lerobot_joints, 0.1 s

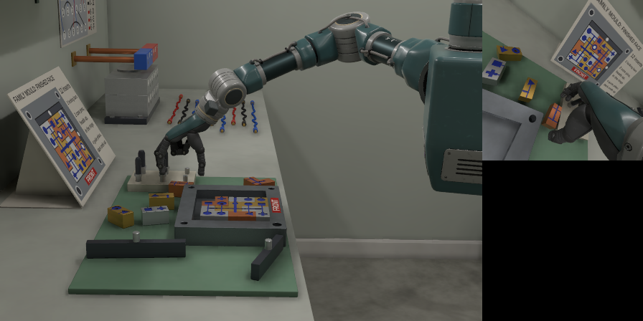R joints 105 53 -123 90 73 -38 43, 640 -257 930, -1 0 -100, 99 11 -1, 76, tips 15 1 125, 24 92 125, 6 92 125, -10 40 66, -21 39 59. Torso joints 696. Base. Camera 162 1100 1382, 23 -93 -29, -97 -25 2
{"j1.pos": 104.6, "j2.pos": 53.0, "j3.pos": -123.2, "j4.pos": 90.3, "j5.pos": 73.5, "j6.pos": -37.8, "j7.pos": 42.5, "grip.pos": 79, "thumb_x.pos": 15.0, "thumb_y.pos": 1.3, "thumb_z.pos": 124.5, "index_x.pos": 23.6, "index_y.pos": 91.9, "index_z.pos": 125.3, "middle_x.pos": 6.1, "middle_y.pos": 91.9, "middle_z.pos": 125.4, "ring_x.pos": -9.8, "ring_y.pos": 40.0, "ring_z.pos": 66.1, "little_x.pos": -21.1, "little_y.pos": 39.0, "little_z.pos": 59.5, "t1.pos": 695.6, "forward.pos": 0.0, "left.pos": 0.0, "turn_left.pos": 0.0}

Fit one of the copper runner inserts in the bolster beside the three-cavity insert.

{"j1.pos": 104.0, "j2.pos": 53.1, "j3.pos": -123.2, "j4.pos": 90.1, "j5.pos": 72.4, "j6.pos": -37.1, "j7.pos": 43.4, "grip.pos": 79, "thumb_x.pos": 15.1, "thumb_y.pos": 1.3, "thumb_z.pos": 124.5, "index_x.pos": 23.6, "index_y.pos": 92.1, "index_z.pos": 125.3, "middle_x.pos": 6.1, "middle_y.pos": 92.1, "middle_z.pos": 125.4, "ring_x.pos": -9.8, "ring_y.pos": 40.1, "ring_z.pos": 65.5, "little_x.pos": -20.9, "little_y.pos": 38.9, "little_z.pos": 59.5, "t1.pos": 695.8, "forward.pos": 0.0, "left.pos": 0.1, "turn_left.pos": 0.0}
